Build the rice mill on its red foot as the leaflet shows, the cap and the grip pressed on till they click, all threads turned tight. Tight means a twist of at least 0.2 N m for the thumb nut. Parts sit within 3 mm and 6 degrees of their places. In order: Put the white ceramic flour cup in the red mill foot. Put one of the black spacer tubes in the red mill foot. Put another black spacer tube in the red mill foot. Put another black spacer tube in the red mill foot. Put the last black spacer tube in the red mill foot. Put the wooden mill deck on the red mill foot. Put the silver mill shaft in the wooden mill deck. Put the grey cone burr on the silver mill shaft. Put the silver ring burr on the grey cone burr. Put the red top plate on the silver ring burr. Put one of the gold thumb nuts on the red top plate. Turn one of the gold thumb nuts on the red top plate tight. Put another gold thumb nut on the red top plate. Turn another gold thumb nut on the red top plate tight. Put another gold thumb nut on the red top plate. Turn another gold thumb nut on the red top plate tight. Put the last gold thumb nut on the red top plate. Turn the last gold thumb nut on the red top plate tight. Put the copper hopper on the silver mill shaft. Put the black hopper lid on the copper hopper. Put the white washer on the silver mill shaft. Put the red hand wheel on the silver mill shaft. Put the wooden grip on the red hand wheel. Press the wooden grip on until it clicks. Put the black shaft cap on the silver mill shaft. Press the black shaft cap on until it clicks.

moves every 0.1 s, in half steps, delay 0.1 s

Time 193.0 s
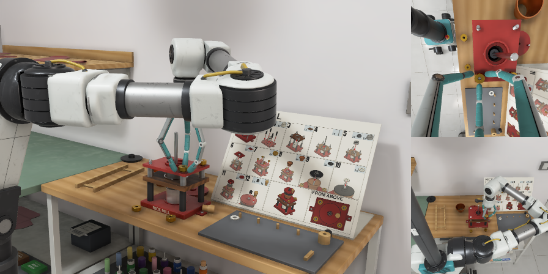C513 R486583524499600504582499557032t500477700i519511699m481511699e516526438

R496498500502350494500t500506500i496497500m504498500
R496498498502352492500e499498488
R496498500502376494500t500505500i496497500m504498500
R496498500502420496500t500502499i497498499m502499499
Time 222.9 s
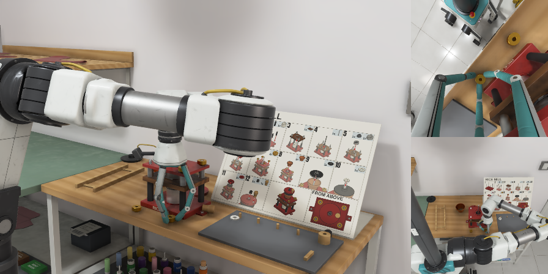C513 R478614513500600500544500590023t500483699i516509699m483509699e514535433

Rt500515494i479489491m521488491
hold
Rt500512496
hold
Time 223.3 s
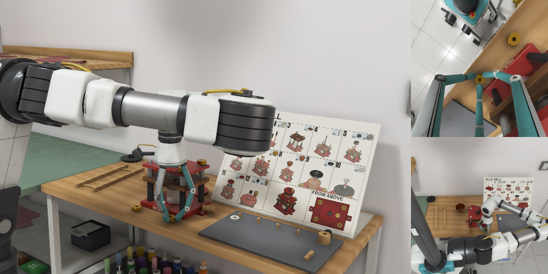C513 R478614513500600500544500590019t500486697i514506698m485509698e514535433

hold
Ri480491492
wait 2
R496474498
R496448500
R496412500i479492492m520488492
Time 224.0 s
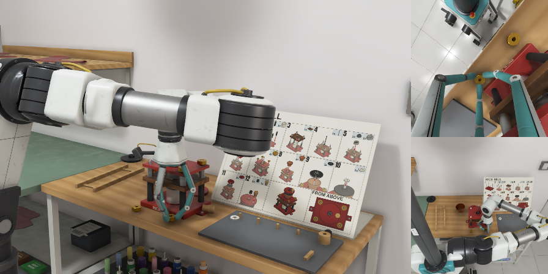C513 R478611513500600500544500590019t500486697i514506698m485509698e514534433

R498386500
R496370500e502470500
R492364506500498500500e505470518
R481372527500486500500e515476551
